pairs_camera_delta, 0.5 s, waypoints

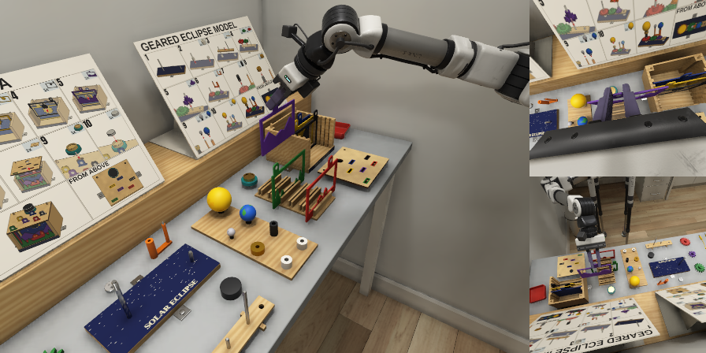R 24 -174 770, -51 43 74, 58 -47 67, 19. Base. Camera 1260, -4 -83 -55

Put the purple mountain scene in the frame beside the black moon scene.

position x=+96 y=-68 z=+105 rotation rx=+0.0 ry=+0.0 rz=+0.1 grip=-19
